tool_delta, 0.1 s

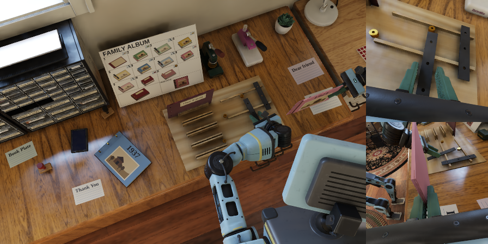R 629 1289 566, -82 47 -32, -36 0 93, 4. L 332 1406 512, -33 67 67, 90 0 44, 33. Base. Camera 1435, 0 95 32, 100 0 0

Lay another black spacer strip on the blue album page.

R500500500500500500496 L498500501 B500500500
